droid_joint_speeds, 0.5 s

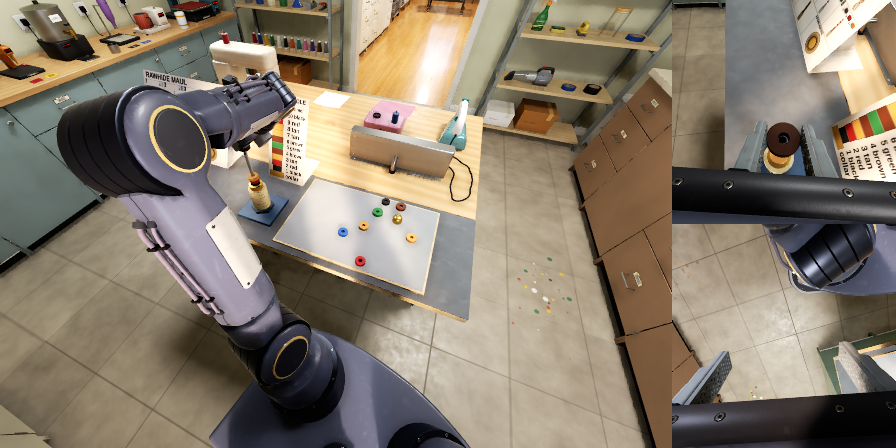R joints -32 -30 -3 103 -21 115 22, 179 -279 350, 0 0 -100, 0 100 0, 110. L joints -3 6 -30 92 -62 64 -94, 370 589 269, -1 70 -71, 100 2 0, 34. Torso joints 505. Camera 33 44 652, 51 36 -78, 57 -82 0

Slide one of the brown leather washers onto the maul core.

[0.00, 0.00, 0.00, 0.00, 0.00, 0.00, 0.00, 0.00, 0.04, 0.04, -0.02, 0.09, -0.03, -0.11, 0.09, 0.99, 0.000]
